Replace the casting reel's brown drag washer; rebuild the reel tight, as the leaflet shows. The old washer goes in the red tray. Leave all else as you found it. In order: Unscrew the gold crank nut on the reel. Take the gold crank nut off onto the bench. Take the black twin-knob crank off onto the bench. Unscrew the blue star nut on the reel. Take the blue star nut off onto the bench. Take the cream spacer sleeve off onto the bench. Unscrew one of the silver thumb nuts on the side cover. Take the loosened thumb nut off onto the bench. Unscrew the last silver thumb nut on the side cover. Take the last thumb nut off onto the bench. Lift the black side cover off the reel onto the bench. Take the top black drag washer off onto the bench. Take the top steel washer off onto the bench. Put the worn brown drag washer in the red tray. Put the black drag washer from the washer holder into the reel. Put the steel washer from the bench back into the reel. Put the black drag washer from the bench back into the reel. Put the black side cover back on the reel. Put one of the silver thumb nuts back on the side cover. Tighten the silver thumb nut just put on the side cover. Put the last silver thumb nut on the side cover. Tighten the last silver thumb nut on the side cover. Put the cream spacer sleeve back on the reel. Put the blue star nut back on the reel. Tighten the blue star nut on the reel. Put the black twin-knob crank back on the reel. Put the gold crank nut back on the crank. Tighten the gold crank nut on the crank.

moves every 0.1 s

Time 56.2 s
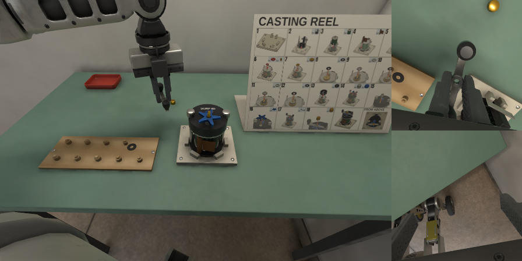C544 R617531278500600500593500463110e624504211 L478564342500600500597500524016e412511313 E522545

L487551513501530500500e494518500
L493544507500523500500
L498534503500516500500
L500522500501509500500
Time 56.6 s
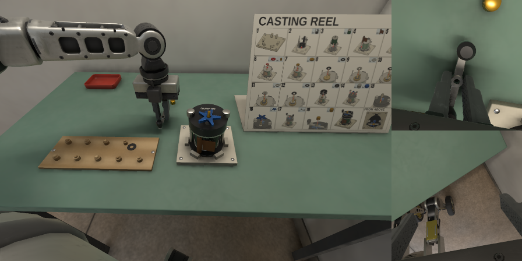C544 R617531278500600500593500463110e624504212 L475582345500600500600500493016e411518313 E522545

L500512499
L500504500
L500501500500499500511
hold
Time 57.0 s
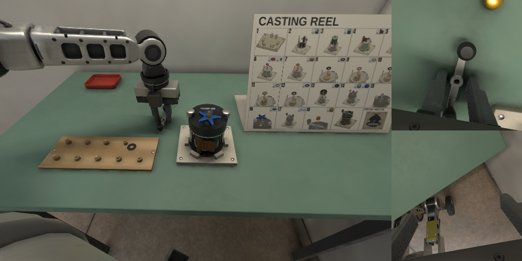C544 R617531278500600500593500463110e624504212 L475584345500600501600500492027e411519313 E522545

hold
hold
L501488500500501500500
L501476499500504500500
L504463496500511500500
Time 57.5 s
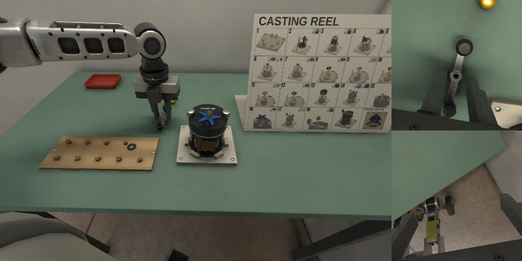C544 R617531278500600500593500463110e624504212 L475579345500600501599500490027e411517313 E522545

L508454492499517500531
L515451486500521500500e509479501
L520453480500522500500
L526459474500522500500
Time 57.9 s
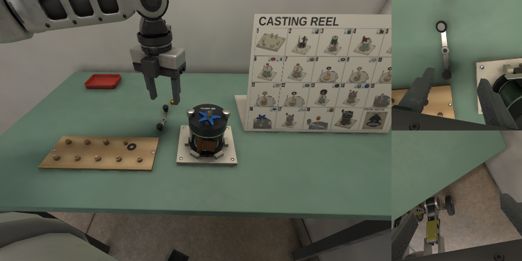C544 R617531278500600500593500463110e624504212 L481558339500600501592500461058e414509313 E522545

L531466470500523500500
L535473467499523501500e527481507
L537480464499522500500e531482507
L537490465500520500500e531488507
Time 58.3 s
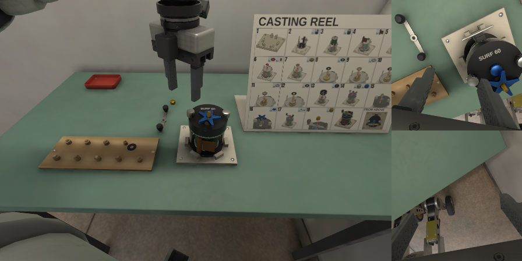C544 R616531278500600500593500463110e624504212 L496546325500600500574500432058e425502316 E522545

L533498468500518500500e530492506
L524504477500514500500
L514507486500509499500
L506506494499505499500
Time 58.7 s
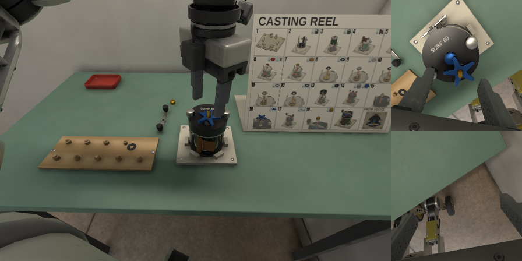C544 R617531278500600500593500463110e624504212 L507547314500600501557501418058e435500318 E522545

hold
hold
L500500500
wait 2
L500508500
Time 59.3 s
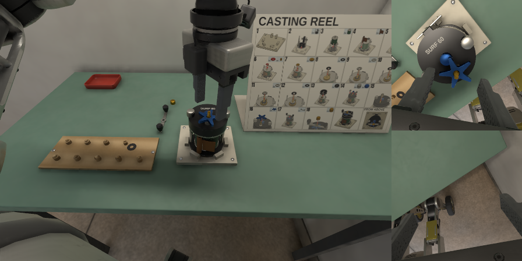C544 R617531278500600500593500463110e624504212 L507548314500600500556500417058e436500318 E522545

L499514500
L499514500
L500509500
L500505500
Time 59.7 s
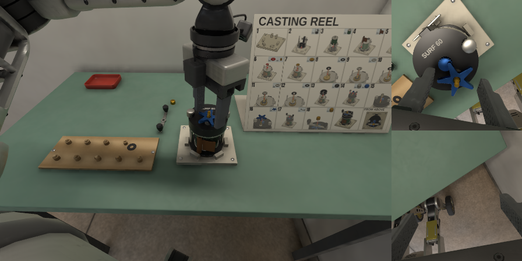C544 R617531278500600500593500463110e624504212 L507553314500600500556500417058e435503319 E522545

hold
hold
hold
L500499500500500500460
L500499500500500500460
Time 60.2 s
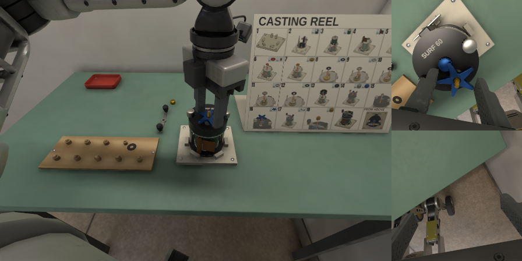C544 R617531278500600500593500463110e624504212 L507553314500600500556500417048e435503319 E522545

L500500500500500500460
L500500500500500500490
L500500500500487500490
L500500500500463500490e500491497
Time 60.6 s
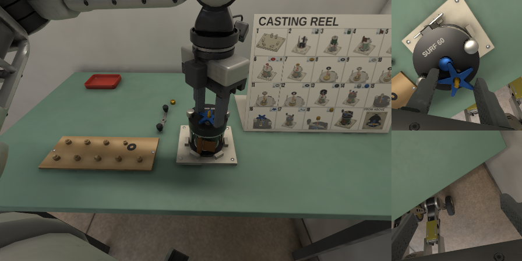C544 R617531278500600500593500463110e624504212 L507553314500600500568500426047e435503319 E522545

L500500500500447500500
L499500500500442500500e500488495
L499500500500442500500
L499500500500442500500e500489495
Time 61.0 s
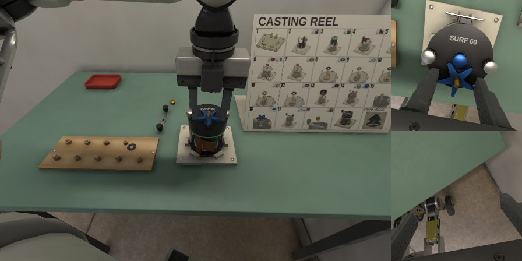C544 R617531278500600500593500463110e624504212 L507553314501600500600499504047e435498317 E522545

L500500500500442500500
L500500500500442500500e501487494
L499500500500442500500
L499500500500441500500e501488494
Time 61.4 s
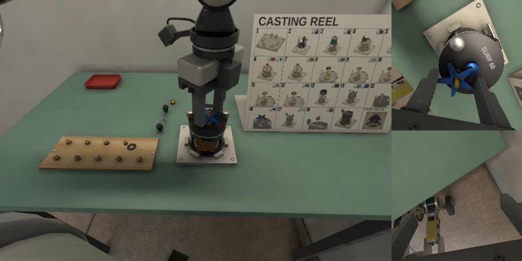C544 R616531278500600500593500463110e624504212 L507553314500600501561499579047e435493315 E522545

L499500500499441500500
L499500500499442500500e502487493
L499500500500442500500
L500500499500442501500e503486492
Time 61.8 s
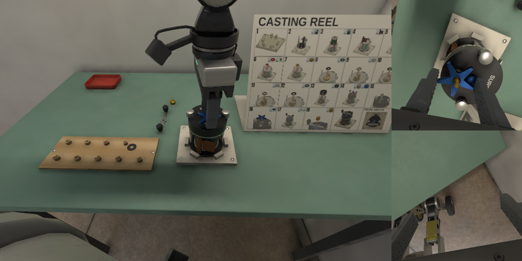C544 R616531278500600500593500463110e624504212 L507553314500600500477500597047e435487312 E522545

L500500499499442501500
L499500500499442500500e504485490
L499500500500442500500
L500500499500442500500e505484488
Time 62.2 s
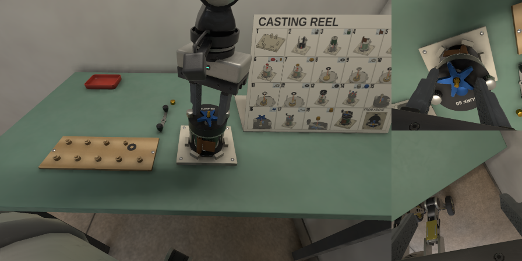C544 R617531278500600500593500463110e624504212 L507553314500600500410500544047e437481308 E522545

L500500499500442500500
L500500499500442500500e503491493
L500500499500442500500e500497498
L500500500500442500500e500498499
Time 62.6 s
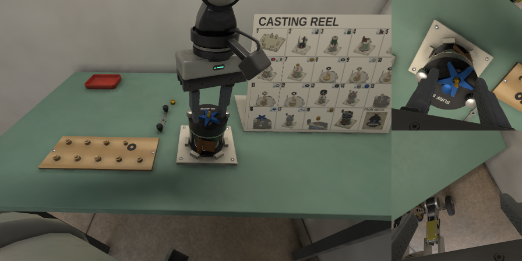C544 R617531278500600500593500463110e624504212 L507553314500600500405500470047e439477305 E522545

L500500500500442500500e499500500
L500500499500442500500
L500500500500455500511
L500500500500478500500
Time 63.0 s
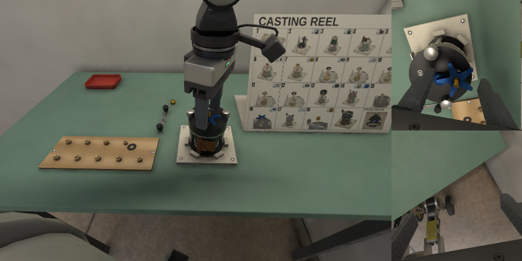C544 R617531278500600500593500463110e624504212 L507553314500600500459500409058e440475303 E522545

hold
hold
L500500500500514500500
L500500500500537500500
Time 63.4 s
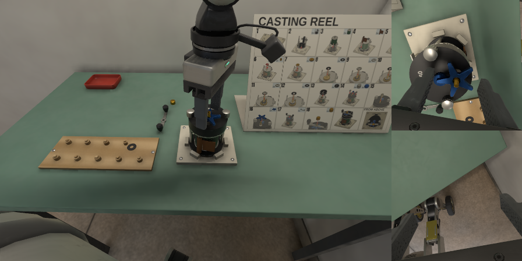C544 R617531278500600500593500463110e624504212 L507553314500600500446500416058e439475304 E522545

L500500500500552500500e494514511
L500500500500557500500
L500500500500558500500e495515511
L500500500500558500500
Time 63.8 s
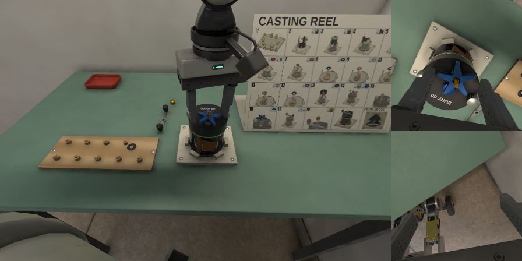C544 R617531278500600500593500463110e624504212 L507553314500600500401500486058e437482309 E522545

L500500500500558500500e496514509
L500501500500558500500
L500500500500558500500e498513508
L500500500500558500500
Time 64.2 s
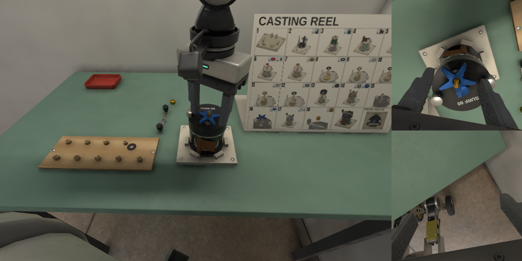C544 R616531278500600500593500463110e624504212 L507553314500600500426500567058e435488313 E522545

L500500500500558500500e499512507
L500501500500558501500
L500500500500558500500e500512506
L500500500500557500500
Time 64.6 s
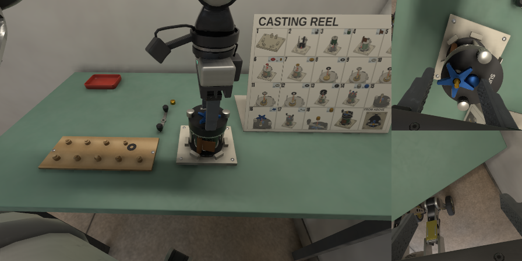C544 R616531278500600500593500463110e624504212 L507553314500600500504500600058e435494316 E522545

L500500500500557500500e500510505
L500501500500558500500
L500500500500558500500e500510504
L500500500500558500500
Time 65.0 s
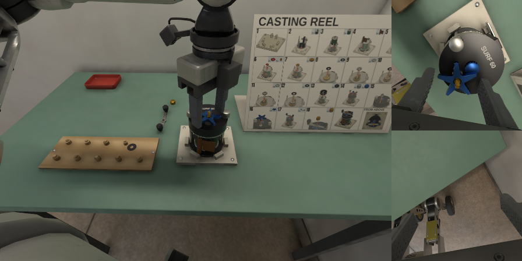C544 R617531278500600500593500463110e624504211 L507553314500600500579500561058e435499318 E522545

L500500500501558500500e501508503
L500501500500558500500
L500500500500558500500
L500500500500558500500e501509503
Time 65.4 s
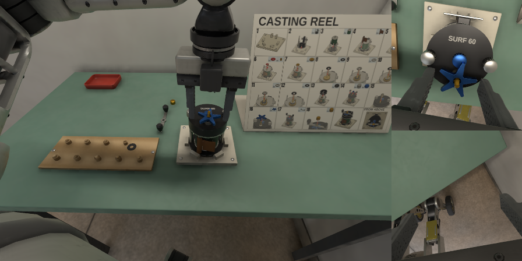C544 R617531278500600500593500463110e624504212 L507553314500600500597500478058e435503320 E522545

L500500500500558500500
L500500500500558500500e501508503
L500501500500558500500
L500500500500558500500e501507502
